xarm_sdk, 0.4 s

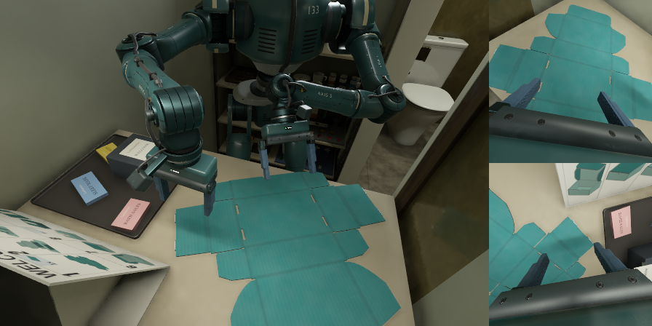R 590 -275 138, -2 -6 -100, -39 -92 6, 86. L 477 -34 102, 65 11 -75, 16 -99 -1, 110. Base. Camera 913 -196 529, -74 8 -67, 7 100 4
right.set_servo_cartesian([589.7, -274.6, 137.9, 176.3, -0.1, -22.8])
right.set_gripper_position(665)
left.set_servo_cartesian([476.7, -34.2, 102.0, -179.5, -41.4, 8.8])
left.set_gripper_position(850)
base.move(0.0, 0.0, 0.0)

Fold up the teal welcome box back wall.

right.set_servo_cartesian([589.5, -277.3, 121.1, 176.3, -0.1, -22.8])
right.set_gripper_position(352)
left.set_servo_cartesian([483.5, -43.7, 67.9, -179.5, -41.4, 10.7])
left.set_gripper_position(827)
base.move(-0.2, 0.2, 0.0)
